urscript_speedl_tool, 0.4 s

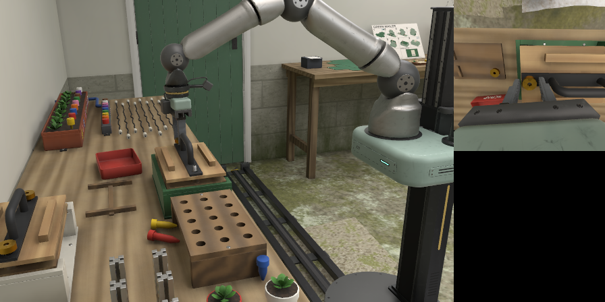R -143 366 1167, 0 100 0, 36 0 -93, 39. Camera 486, -1 33 94, 100 3 0

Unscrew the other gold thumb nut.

speedl(in_tool([0.000, -0.001, 0.000, 0.01, 0.01, 2.24]), a=5)
rq_move(164)
